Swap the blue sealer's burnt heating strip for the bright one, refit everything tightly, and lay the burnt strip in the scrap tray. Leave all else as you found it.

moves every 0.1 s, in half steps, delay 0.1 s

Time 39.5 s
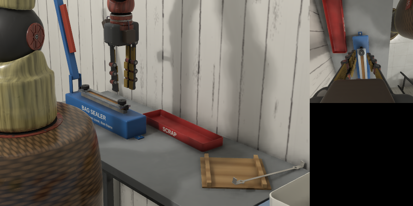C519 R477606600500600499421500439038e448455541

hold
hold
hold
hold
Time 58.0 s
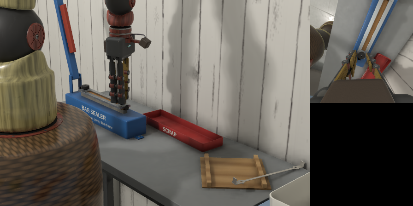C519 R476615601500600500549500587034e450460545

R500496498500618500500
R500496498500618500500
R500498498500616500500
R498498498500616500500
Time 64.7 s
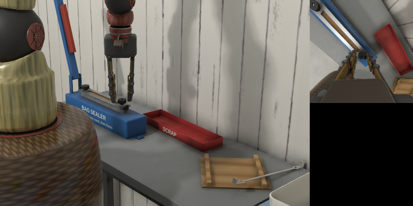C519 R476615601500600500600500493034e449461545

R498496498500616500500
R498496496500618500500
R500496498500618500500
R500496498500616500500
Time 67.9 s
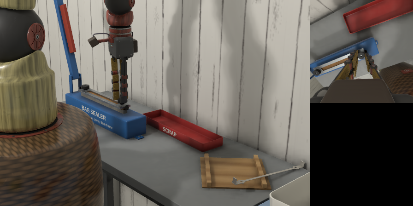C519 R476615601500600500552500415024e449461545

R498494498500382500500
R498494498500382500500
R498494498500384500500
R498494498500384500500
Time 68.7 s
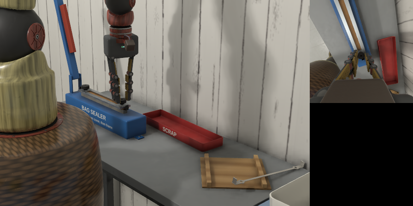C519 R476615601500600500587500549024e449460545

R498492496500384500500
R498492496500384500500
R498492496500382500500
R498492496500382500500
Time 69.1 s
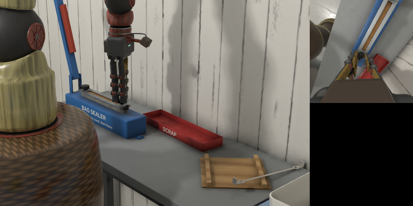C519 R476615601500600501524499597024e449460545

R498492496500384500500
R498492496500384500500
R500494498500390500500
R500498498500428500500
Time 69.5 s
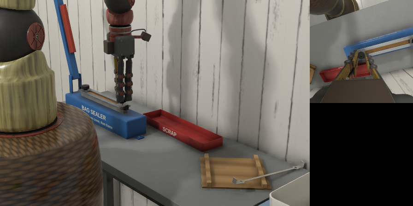C519 R476614601500600501445500584024e449460544

R500498498500470500500
hold
hold
R500488496
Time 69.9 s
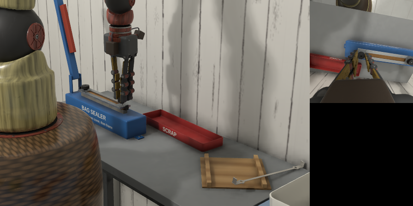C519 R476614601500600500421500562024e449460544

R498478496500502500500
R496468496500506500500
R492466496500510500500
R482472493500518500500
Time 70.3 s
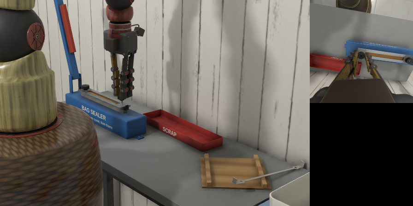C519 R476611601500600500423500563024e448458542

R470480489500528500500
R463488486500534500500
R463492486500538500500
R463494486500538500500
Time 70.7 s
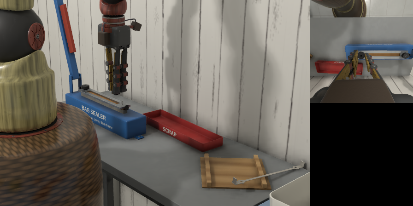C519 R470607599501600500437500578024e443455538

R459498484500538502500
R457500484500538502500
R459502486500538500500
R463508486500538500500
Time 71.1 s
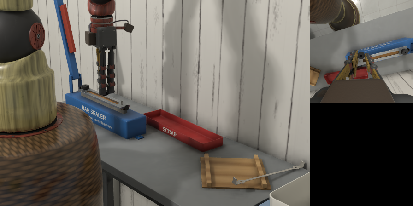C519 R463607597500600500457500591024e441455536

R466514488500538500500
R472518489500538502500
R478522489500538502500
R482528491502538500500
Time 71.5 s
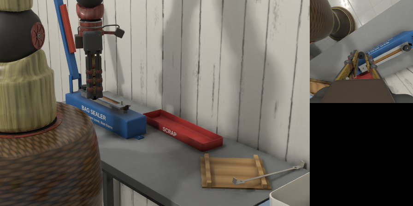C519 R456610595500600500483500599024e438455537

R486530493502538500500
R490534496500538500500
R494538496500538500500
R496544496500538500500
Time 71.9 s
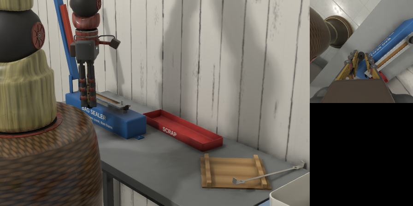C519 R453617594500600500510500599024e439458541

R498544496502538500500
R500544498502538500500
R500544498502538500500
R500542496500536500500
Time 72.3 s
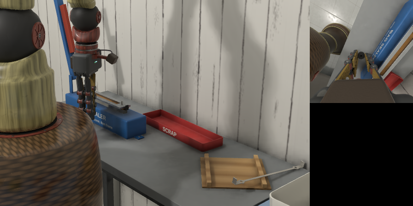C519 R453626594500600500536500593024e440463548

R498538496500530500500
R500528500502518500500
R498518496
R500506496
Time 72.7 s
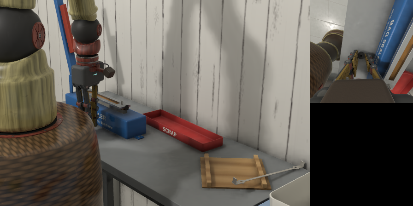C519 R453635594500600500555500583024e442470555

R500500496
hold
hold
R500498498500500500513
Re503494530
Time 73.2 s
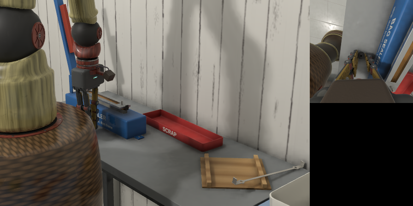C519 R453636594500600500555500583024e442470555

Re503494528
R498498498
hold
hold
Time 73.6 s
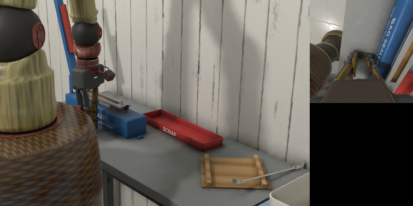C519 R453636594500600500555500583028e443469558

hold
hold
R500494498
R500484498
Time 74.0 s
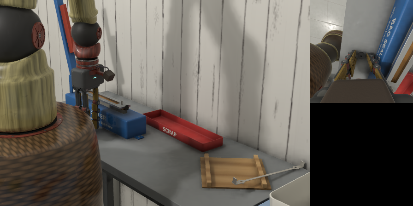C519 R452636594500600500555500583037e443469558

R500470498500502498500
R500452498500514498500
R500438498500528500500
R500430498500538500500
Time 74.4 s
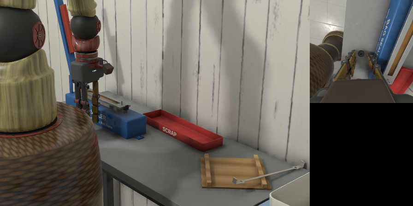C519 R453628594500600501563499578037e441463551

R500430498500540500500
R498434502500540500500
R498440506498538500500
R497446516500538500500
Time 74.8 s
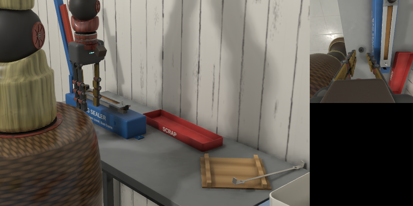C519 R452615595500600500582499557037e438456542

R495454524500540500500
R493464532500540500500
R490472538500538502500
R490482548500538502500
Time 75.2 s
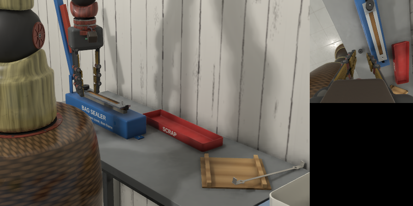C519 R451608600501600500593499536037e437454539

R489486556500540500500
R487494559500540500500
R487496561500538500500
R487496563502538500500
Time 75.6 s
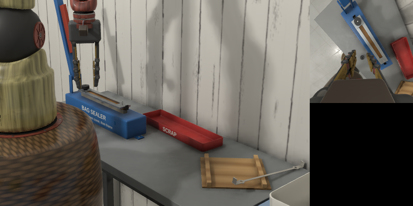C519 R449606612500600500600500509037e436456545

R487496561502540500500
R487496561502540500500
R487496559502538500500
R489498558502538500500
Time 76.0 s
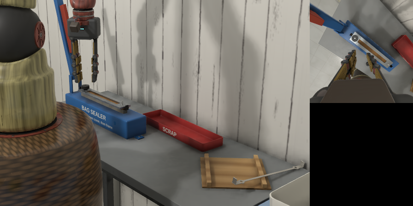C519 R447606625500600500598500481037e436459553

R490498550500538500500
R490502546500534500500
R490504544502528500500
R493512528502516500500
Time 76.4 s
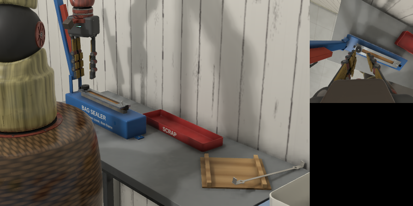C519 R445607636500600499590499457037e435464560

R497518512502508500500
R500514498
hold
hold
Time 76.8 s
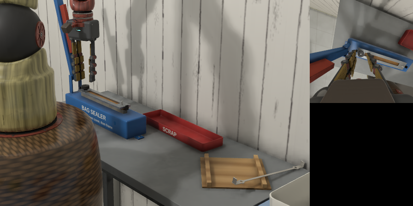C519 R445610639500600500588500452037e435467564

R498496498
hold
hold
hold
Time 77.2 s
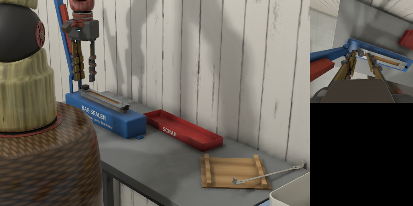C519 R444610639500600500588500452037e435467564

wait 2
R498502496500500500497
R498508496
R496516496
R496518496
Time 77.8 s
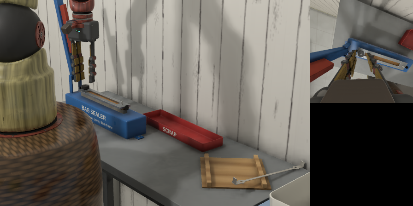C519 R444611639500600500588500452036e435467565

R498518496
R500512496
R500506496
hold
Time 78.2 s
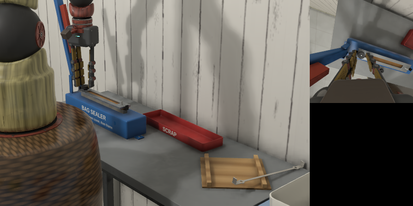C519 R444615639500600500588500452034e435469567

hold
R498496498502500500485
hold
R500496498500500500500
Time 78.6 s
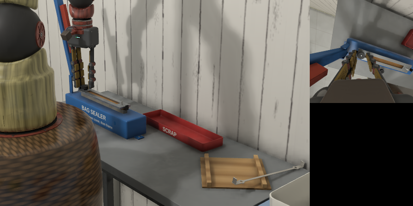C519 R444616638500600501588500452034e435469567

hold
hold
hold
hold
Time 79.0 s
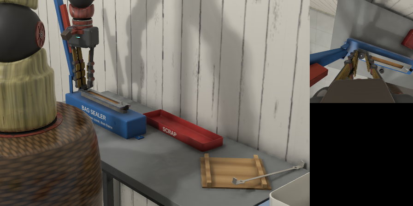C519 R444616639500600500588500452024e435469567

R498496496500500500492
hold
hold
R500496496500454500504
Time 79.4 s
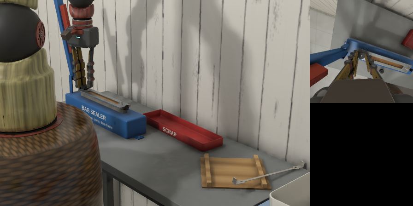C519 R444616639500600500588500452024e435469567

R500496496500408500500
R500496496500384500500
R500496496500384500500
R500496496500382500500
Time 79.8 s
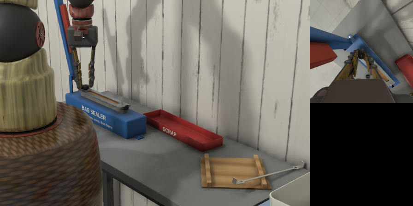C519 R444616639500600500598500521024e435469567

R500496496500382500500
R500496498500382500500
R500496498498382500500
R500496498498382500500
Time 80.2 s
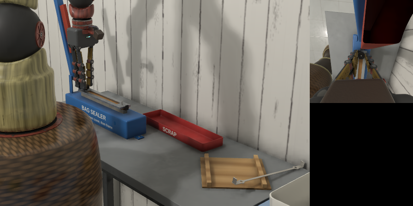C519 R444616638500600501560500580024e435469567

R500496498500382500500
R500496498500382500500
R500496498500382500500
R500496498500382500500
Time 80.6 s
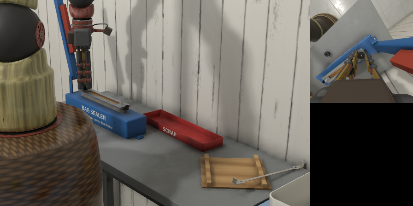C519 R444616638500600500482500598024e435469567

R500496498500382500510
R500496498500382500500
R500496498500398500500
R500496498500472500500
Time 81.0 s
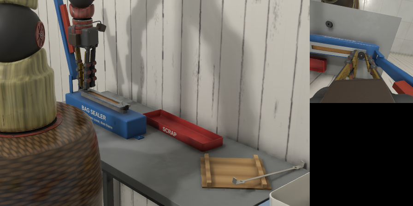C519 R444616638500600500412500547024e435469567

R500496498500554500500
R498496496500602500500
R498496496500612498500
R498496496500612498500
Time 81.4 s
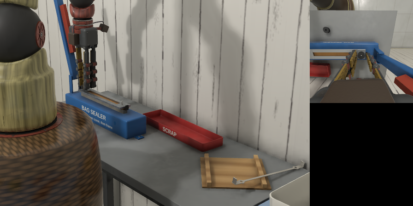C519 R444616639500600500440500580034e435469567

R500496498500612500500
R500496498500612500500
R500498498500612500500
R498498496500610500500
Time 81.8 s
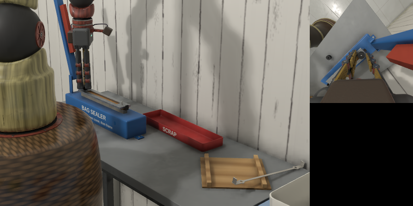C519 R444616639500600500523500597034e435469567

R498496496500610500500
R500496496500612500500
R500496498500612500500
R500496498500612500500
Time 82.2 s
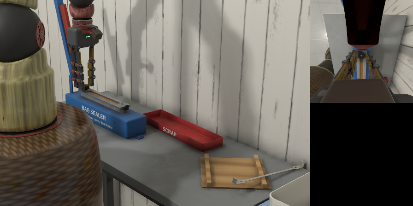C519 R444616638500600500579500561034e435469567

R500496498500612498500
R500496496500612498500
R498496496502612500500
R498496496502612500500
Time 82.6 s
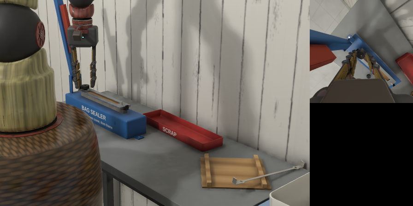C519 R444616639500600500599500488034e435470567

R500496496500612500487
R500496498500612500500
R500498498500604500500
R498498498500568500500
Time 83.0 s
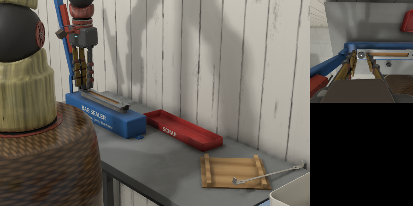C519 R444616638500600500562500421033e435470566

Re499498512
hold
hold
R498496498502500500495
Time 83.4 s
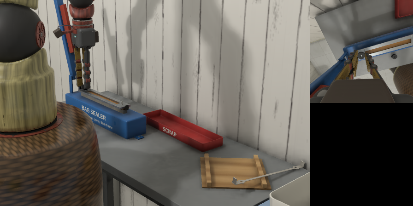C519 R444616638500600500544500410024e435469567

hold
hold
R500494498500456500500
R500494498500412500500
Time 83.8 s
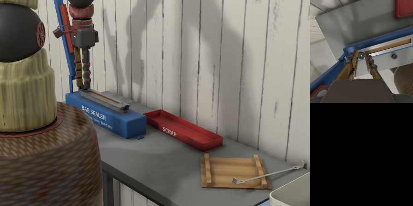C519 R444616638500600500552500415024e435469567

R498494498500390500500
R498494498500390500500
R498494498500388500500
R498494498500388500500
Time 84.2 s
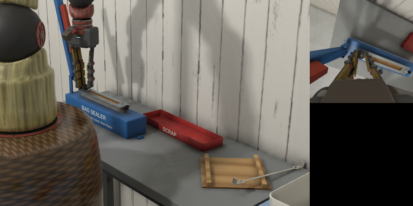C519 R444616638500600501597500476024e435469567

R498494498500388500500
R498494498498388500500
R498494498498388500500
R498494498500388500500
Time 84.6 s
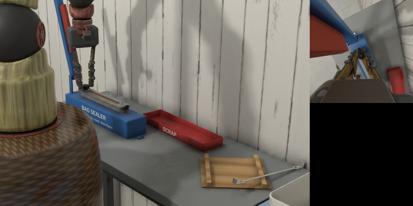C519 R444616639500600500591500543024e435469567

R498494496500388502500
R498494496500388502500
R498494496500388500500
R498494496500388500500
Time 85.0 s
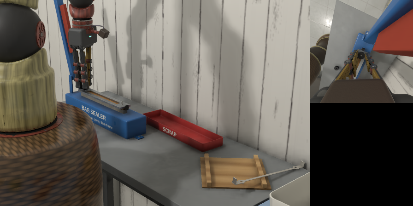C519 R444616639500600501534500594024e435469567

R498494496500388500500
R500494496500388500500
R500494496500388500500
R500494496500390500510
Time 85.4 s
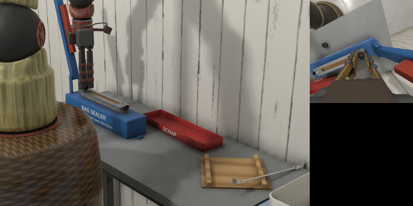C519 R444616639500600501449499586024e435469566

R500494496500390500500
R500494496500402500500
R500494496500474500500
R500496498500554500500
